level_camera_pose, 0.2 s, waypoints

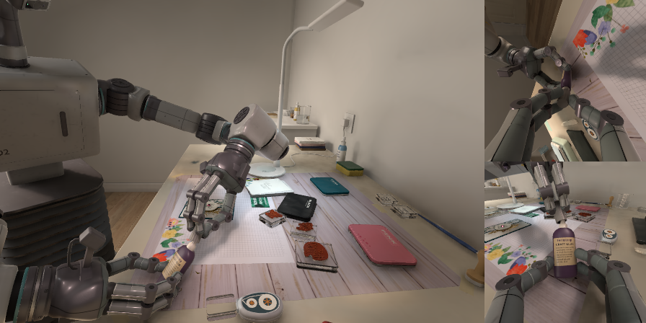R -118 298 303, 78 34 52, 57 -5 -82, 29, tips 0 -24 145, 12 21 146, -12 23 146. L -66 238 354, -39 65 -65, 54 73 42, 4, tips 0 12 145, 12 -10 146, -12 -9 147. Camera 328, 1 31 95, 100 -2 0
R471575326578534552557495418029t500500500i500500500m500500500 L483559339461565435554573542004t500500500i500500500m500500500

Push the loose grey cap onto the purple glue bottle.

R471574326579533552557495418014t500521492i500486495m500482494 L483560338461565435554573542000t500481491i500515493m500518491
